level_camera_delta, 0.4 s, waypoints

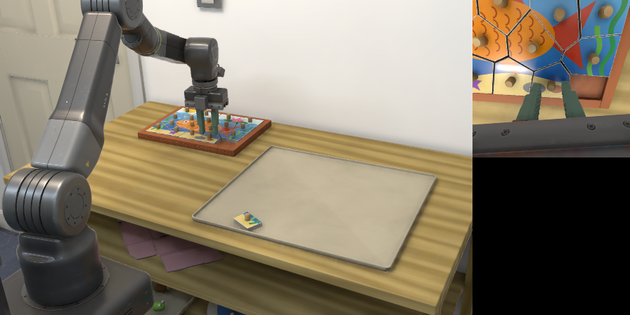R -111 637 1498, 0 100 0, 94 0 -34, 28. Base. Camera 683, -2 44 90, 100 5 0

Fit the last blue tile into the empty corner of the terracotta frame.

R510461457500500500500 B500500500
